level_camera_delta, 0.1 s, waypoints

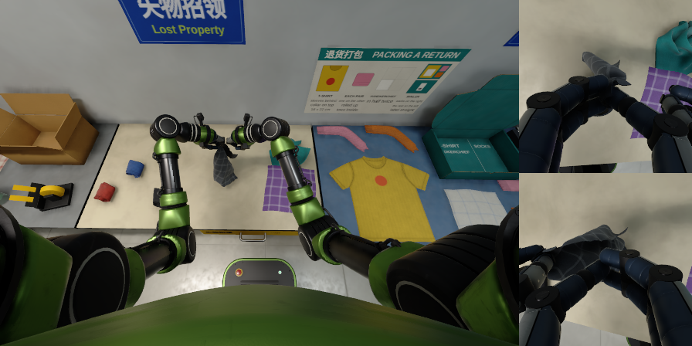R -92 680 486, -34 88 33, 94 33 9, 0, tips 0 -5 145, 12 4 146, -12 4 146. L -172 679 488, 20 91 35, 97 -23 3, 0, tips 0 7 145, 12 -6 147, -12 -5 146. Base. Head 0 62. Camera 1754, 0 88 47, 100 0 0

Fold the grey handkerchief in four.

R503505502497504503500t500499500i500501500m500501500 L500501500500500500501t500487494i500511495m500509496 B500500500 E501500
